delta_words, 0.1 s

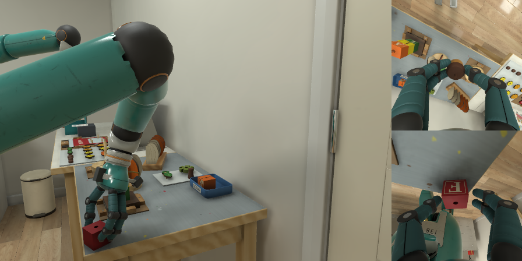R -226 324 578, -27 91 -32, 76 0 -65, 58, tips 0 -38 146, 12 37 146, -12 37 147. L -393 96 899, 0 100 0, -76 0 65, 22, tips 0 20 145, 12 -19 146, -12 -20 146. Base. Camera 361, 0 18 98, 100 2 0

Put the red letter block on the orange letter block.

R down 10 tipaway 0 close 9t500505500i500495500m500495500 L right 0 close 15t500486495i500510497m500514495 B500500500
